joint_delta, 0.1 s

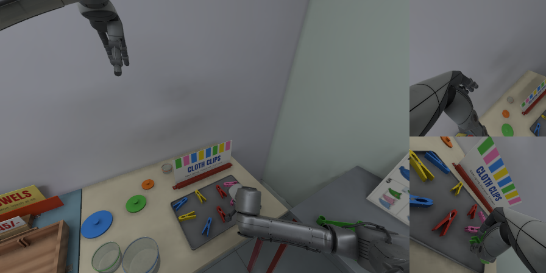R joints 15 50 -49 119 1 -81 52, 532 -328 64, 1 -35 -94, 100 4 0, 2, tips 17 38 133, 17 64 134, 7 48 72, -11 45 63. L joints 107 40 -58 91 76 -100 71, 676 20 638, 0 0 -100, -100 0 0, 104, tips 9 10 133, 25 -112 135, 7 -113 135, -11 -113 131. Torso joints 839. Base. Camera 140 -30 737, 79 -27 -56, -32 -95 0

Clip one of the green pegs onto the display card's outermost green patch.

R512532563552616512497498t501517494i503484494m500500497r500500498 L499500500501500500500500 B500500500
